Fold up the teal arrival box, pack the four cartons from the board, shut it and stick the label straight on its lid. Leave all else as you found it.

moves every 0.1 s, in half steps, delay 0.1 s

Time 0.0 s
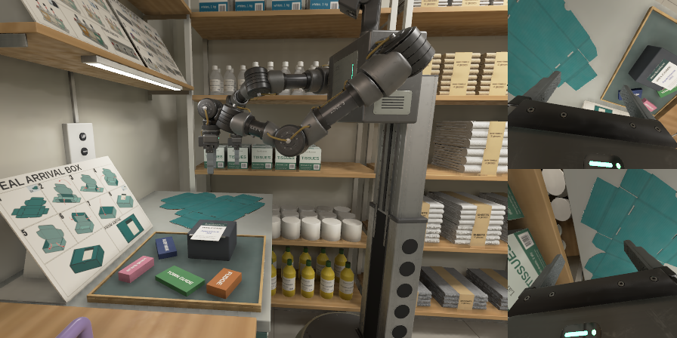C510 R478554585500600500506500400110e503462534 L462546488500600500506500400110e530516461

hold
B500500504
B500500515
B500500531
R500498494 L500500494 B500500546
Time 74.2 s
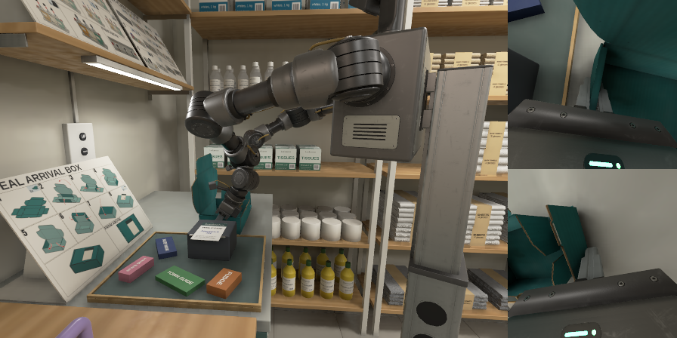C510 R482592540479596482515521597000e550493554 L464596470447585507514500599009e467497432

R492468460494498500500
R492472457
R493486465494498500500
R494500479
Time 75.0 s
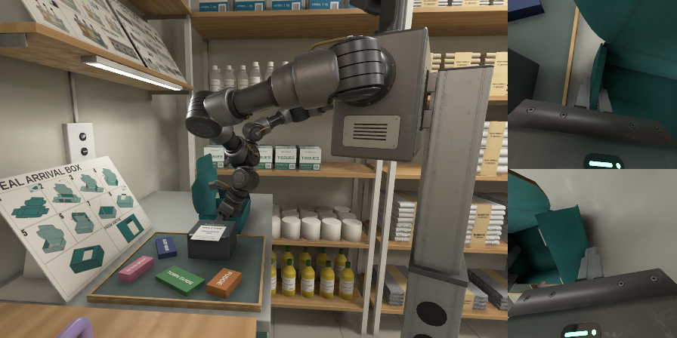C510 R481584533479596479514524596000e549487555 L464596470447585507514500599009e467497432

R489490483485502511540
R483490486487502512540
R482492490494504510540
R480490486498504512500e504498508
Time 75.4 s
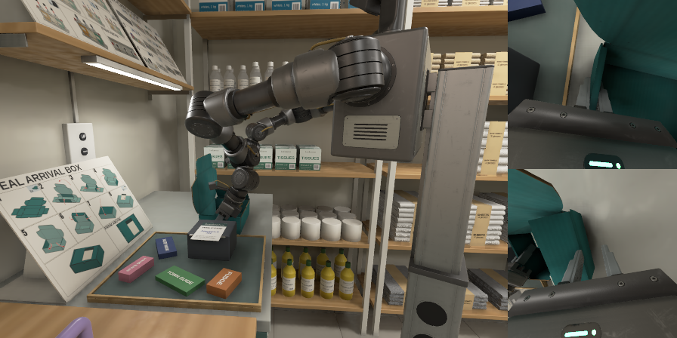C510 R480582531472592471514533593042e553489559 L464596470447585507513500599009e467498432

R482494477499504510500e500498503
R482502469501504508500
R478512461501504508500
R479520459502504510500
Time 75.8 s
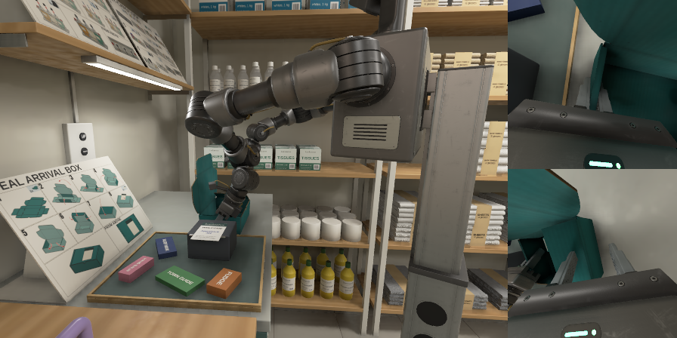C510 R476581525465589472514534593060e554489559 L464596470447585508514500599009e467498432

R480524462506504508500
R481528466510502506489
R483524480519502505500
R484522494526502506482
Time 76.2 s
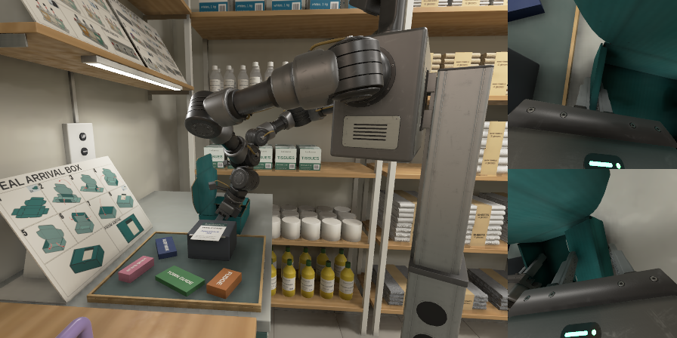C510 R473585518459589478514530594051e551493556 L464596470447585508514500599009e467497432

R486520504529504509500
R487520503529502509490
R488520505531502510500
R487520503528500513490
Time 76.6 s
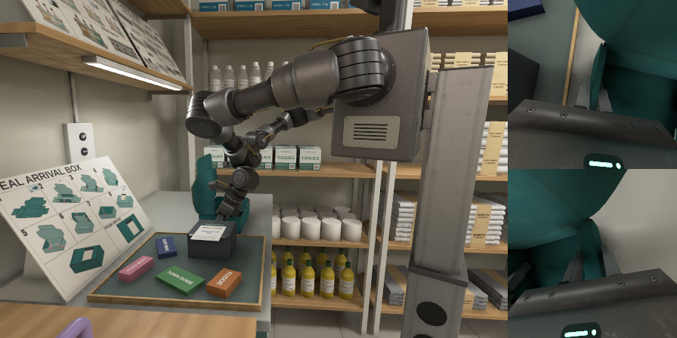C510 R471588519454589499515509598033e547493550 L464596470447585507513500599009e467498432

R489522507517500517500
R492522506506500518490
R495526512
R498526512500500503490
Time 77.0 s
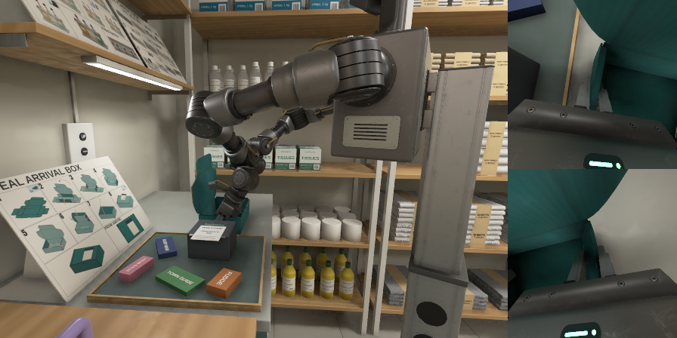C510 R470590521444582509515500599020e546496549 L464596470447585507513500599009e467498432

R498524512500500500491
R499520507501500498492
R498516506501502498486
hold
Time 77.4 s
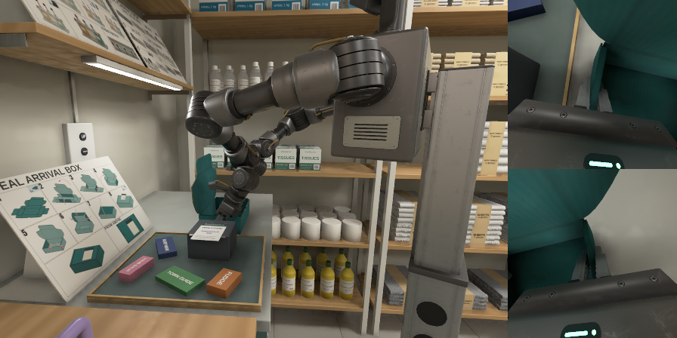C510 R470592522443582508514500599012e548497550 L464596470447585507513500599009e467498432

R499514504
hold
hold
hold
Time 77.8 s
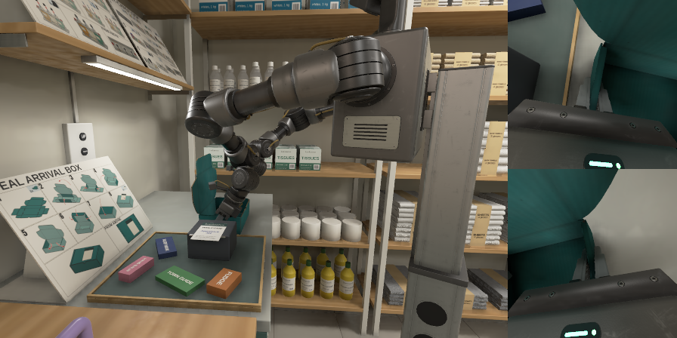C510 R470592522443582507514501599010e548497550 L464596470447585507513500599009e467498432

R497516503501502498505
R497518503
R497526503
R499534502
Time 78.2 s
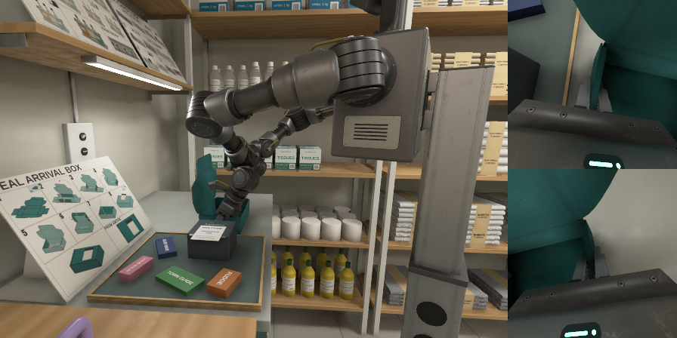C510 R470592522443581508514501599010e548498550 L464596470447585507513500599009e467498432

R500540503
R500542503
R499544502
R497544503
